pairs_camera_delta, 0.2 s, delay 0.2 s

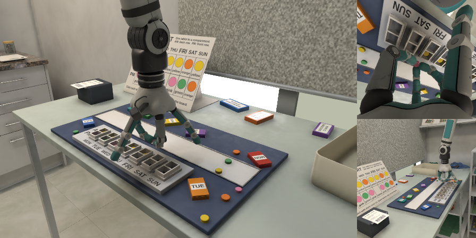R -57 60 654, 2 92 40, -37 -36 86, 10, tips 0 -13 132, 103 -33 138, 8 10 132, -8 10 132, -98 -32 140. Base. Camera 383, -1 -92 -40

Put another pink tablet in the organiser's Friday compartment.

position x=-43 y=+26 z=-4 rotation rx=+0.1 ry=+3.5 rz=+2.0 grip=-10 thumb thumb_x=+0 thumb_y=+2 thumb_z=-1 index index_x=+1 index_y=+0 index_z=-1 middle middle_x=-1 middle_y=-2 middle_z=-1 ring ring_x=+1 ring_y=-2 ring_z=-1 little little_x=+0 little_y=+0 little_z=+0 | base forward=+0 left=+0 turn_left=+0.0
